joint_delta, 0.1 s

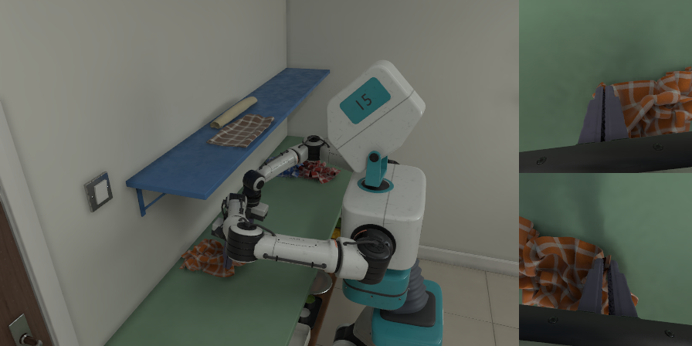R joints 96 24 -99 89 85 -79 -24, 535 -91 77, 19 0 -98, -98 1 -19, 8. L joints 102 21 -107 89 91 -73 -22, 532 72 78, 20 0 -98, 98 0 20, 2. Torso joints 294. Base. Camera -14 1103 999, 33 -83 -44, -93 -35 -4

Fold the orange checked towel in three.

R528527495569497497542497 L528522499562492498539498 B500500500
